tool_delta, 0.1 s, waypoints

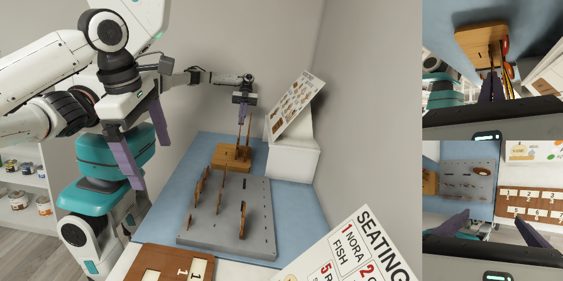R -107 250 469, 22 95 21, -20 25 -95, 128. L 176 383 1175, -14 68 -72, 98 1 -18, 3. Base. Camera 531, 3 39 92, 100 -7 0

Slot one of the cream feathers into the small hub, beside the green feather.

R500500501499499500500 L503500511500499500497 B500500500
